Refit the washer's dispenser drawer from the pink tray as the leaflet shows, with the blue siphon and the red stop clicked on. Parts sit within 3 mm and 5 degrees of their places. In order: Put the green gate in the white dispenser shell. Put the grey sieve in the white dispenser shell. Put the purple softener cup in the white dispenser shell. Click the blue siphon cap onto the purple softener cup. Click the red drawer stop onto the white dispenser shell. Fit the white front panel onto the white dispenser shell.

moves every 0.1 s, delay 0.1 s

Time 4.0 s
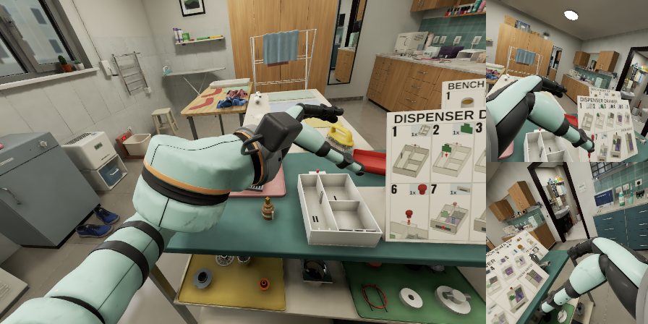C534 R623535217500539592600501499081t513490603i518589604m503590605e588575130 L530529304594535500489530405080t513510603i518411604m503411605e451572321 E525521

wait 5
Li501500500m501500500
Li502500500
Lm502500500
hold
hold
hold
hold
L493502506500500501500t500498501i500505501m500503500
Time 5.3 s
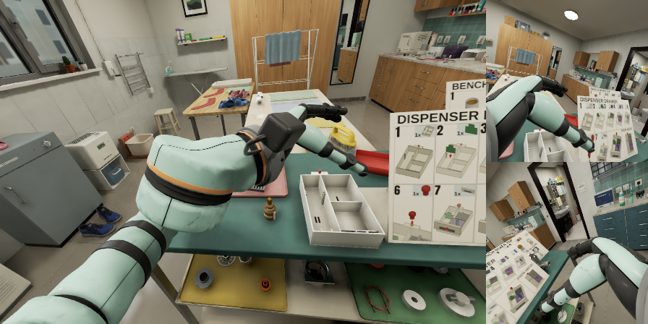C534 R623535217500539592600501499081t513490603i518589604m503590605e587575130 L531529304594535500488530405080t513510603i520411604m506411605e451572322 E525521

L486506514501499503500t500492501i500511501m500508500
L478510524501498506500t500488501i500514501m500512500
L472512531501498509500t500489501i500511500m500512500
L470514535501498511500t500491500i500511500m500512500
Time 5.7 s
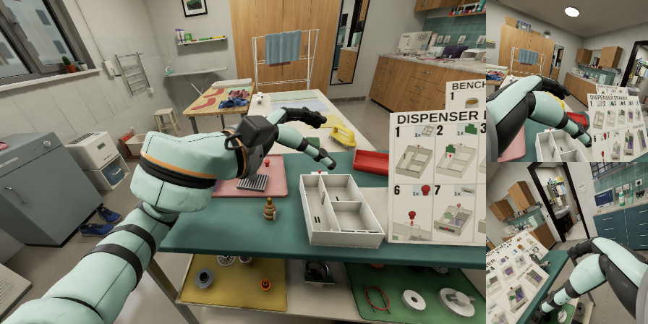C534 R623535217500539592600501499081t513490603i518589604m503590605e587575130 L522534314590544502488530405063t513500606i520426606m505422605e438576321 E525521

L470514536501498512500t500495499i500510500m500512500e464508492
L469514536501497514500t500497498i500511500m500512500e469505492
L469514536501496515500t500492500i500512500m500512500
L470513537502496515500t500489500i500506500m500511500
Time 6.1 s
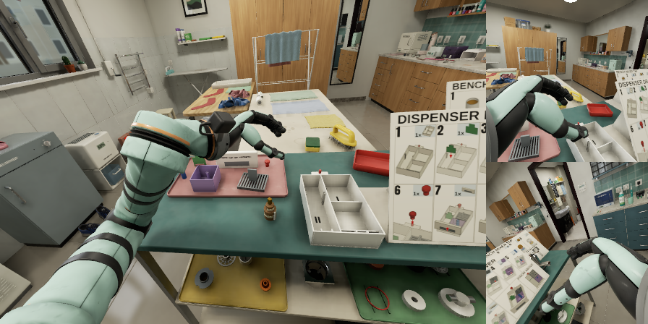C534 R623535217500539592600501499081t513490603i518589604m503590605e588575130 L509541331579561506485528405041t513493605i520439606m505437605e423577317 E525521

L470513537501497515500t500489500i500506500m500505500
L470514536501497516500t500489500m500504500e482495495
L470514536501496517500t500497499i500504499m500503499e487494497
L470513536501496517500t501485496i499509497m499510497e490492498
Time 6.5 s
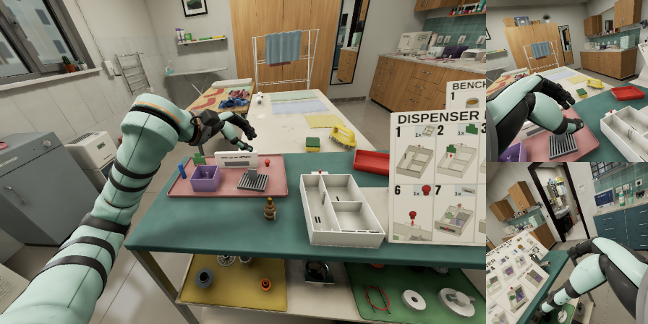C534 R623534217500539592600501499081t513490603i518589604m503590605e588575130 L496548348561578510482526405023t513480605i520445605m505444605e414575315 E525521

L471513536501496517500t500496500i500499500m500501500e491491498
L472513535500496518500t501490498i500503499m500503499e496490500
L472513535500496518500t499503501i501496501m500496501e499491502
L472514535500496518500m500497501e501492503
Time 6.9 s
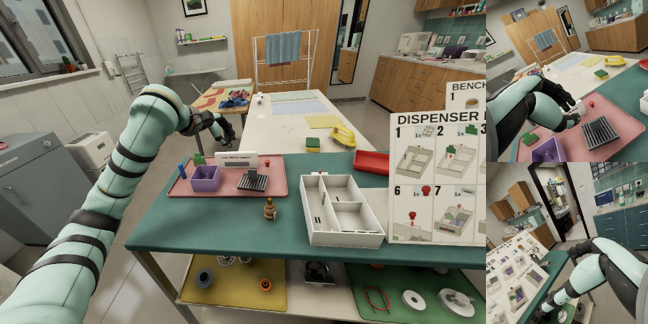C534 R624535217500539592600501499081t513490603i518589604m503590605e588575130 L484555363541590512481522404011t514472603i520448604m505448604e412572314 E525521

L473514535500496518500e504493504
L473513535500496517500t500502501e507493505
L473514534500496517500
L473515534500496518500
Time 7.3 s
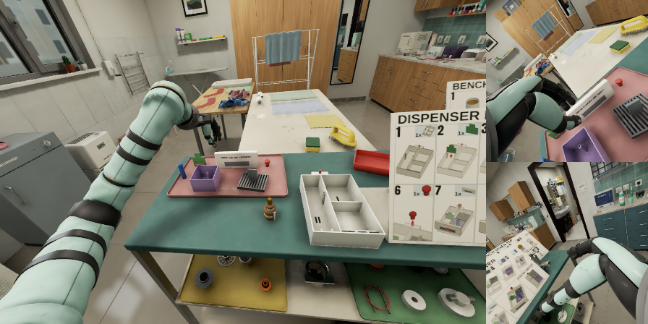C534 R623534217500539592600501499081t513490603i518589604m503590605e588575129 L471562379515598513481516403018t513476604i520445605m505445605e413569316 E525521

L473516535499496518500
L474516535499496518500
L474517535499496518500
L474520535499496517500
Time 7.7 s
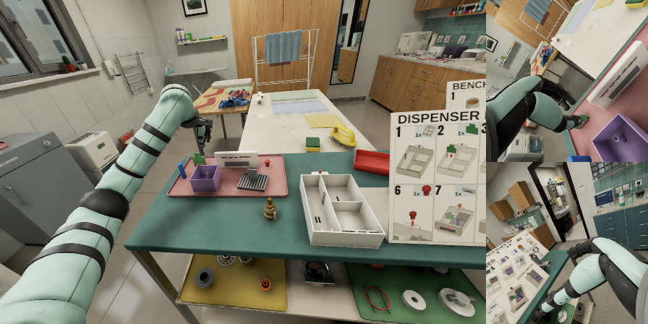C534 R623534217500539592600501499081t513490603i518589604m503590605e588575129 L457571397484598509483507402018t513476605i520445605m505445605e420565319 E525521

L474521534499496517500
L478521529500497516500
L483520523500498513500
L490515514500498510500
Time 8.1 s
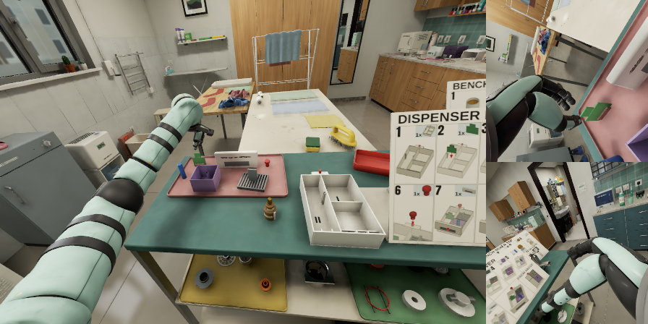C534 R623534216500539592600501499081t513490603i518589604m503590605e587575129 L446581410462592505487500401018t513476605i520445605m505445605e428562322 E525521

L496510506501499507500
hold
hold
L500498499
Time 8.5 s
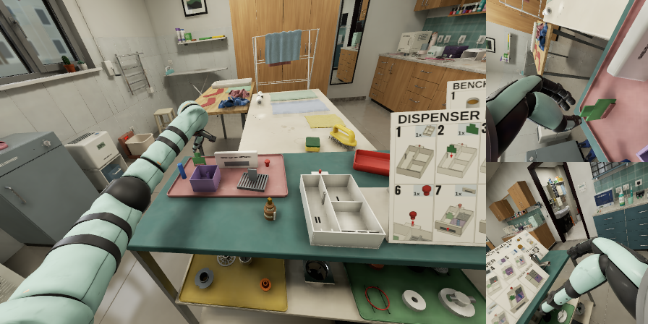C534 R623534216500539592600501499081t513490603i518589604m503590605e587575129 L445584412457590505488500401018t513476605i520445605m505445605e430562322 E525521

hold
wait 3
L500498498
hold
hold
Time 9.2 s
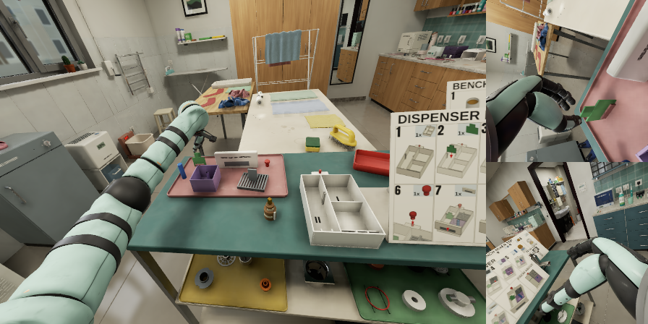C534 R623534216500539592600501499081t513490603i518589604m503590605e587575129 L445584412457590506488500401018t513476605i520445605m505445605e430563322 E525521

L499505498
L499513498
L499518498
L500519498t500497500i500502500m500503500
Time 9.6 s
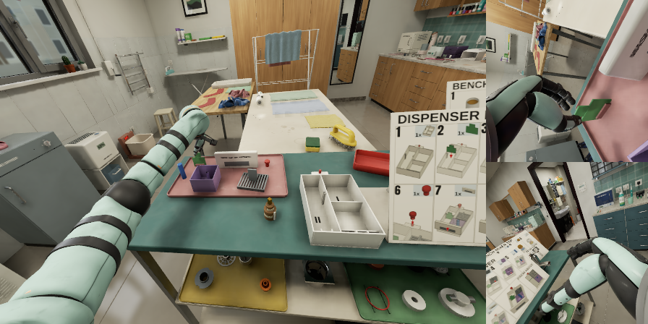C534 R623534216500539592600501499081t513490603i518589604m503590605e587575129 L445589412456590506488500401018t513476605i520445605m505445605e429565322 E525521

L500515498t500496499i500501500m500501500
L500509499t500492498i499503499m500503499
Lt500499500i499500500m500501500
Lt500497500i500501500m500502500
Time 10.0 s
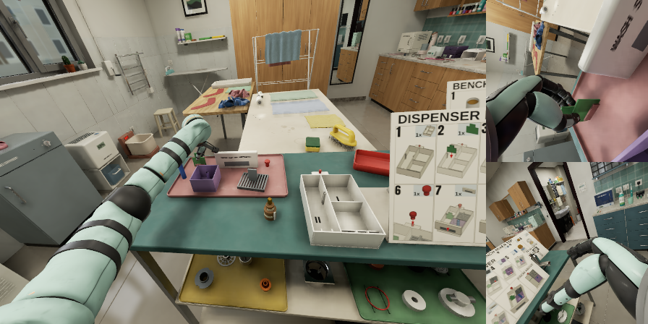C534 R623534216500539592600501499081t513490603i518589604m503590605e587575129 L445594411456590505488500401010t513471604i519447605m505448605e429568321 E525521

Lt500502501i501500501
Lt500497500i501503500m500505500
Li500504500
Lt500496500i500505500m500505500
Lt500497500i500505500m500505500
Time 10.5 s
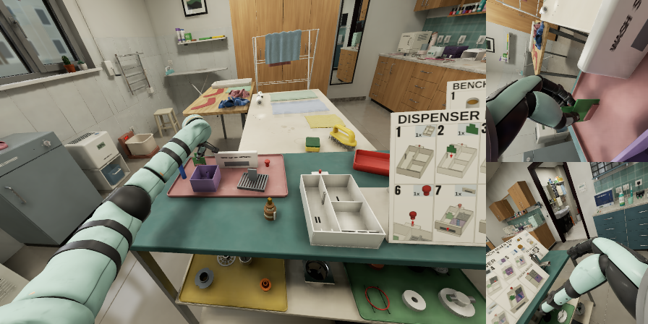C534 R623534216500539592600501499081t513490603i518589604m503590605e587575129 L445594411457590505488500401005t513469604i520450605m505452605e429568321 E525521

Lt500497500i500505500m500505500
Lt500501500i500505500m501500500
Lt500498499i499501499m500501499
Lt500494498i499501499m500503498
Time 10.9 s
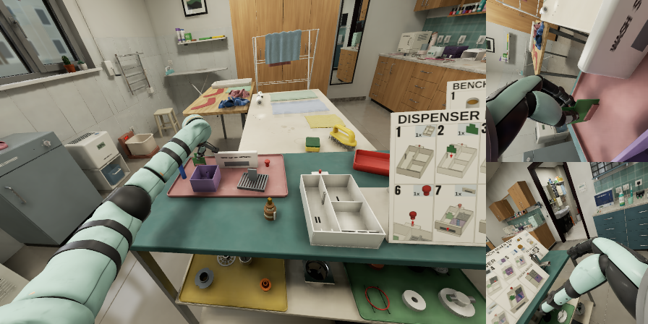C534 R623534216500539592600501499081t513490603i518589604m503590605e587575129 L445594411457590505488500401001t513469605i521455606m506455606e429568321 E525521

Lt501489496i499502498m499505497
Lt501489496i499504498
L499495498
L499490498t501491497m500505498
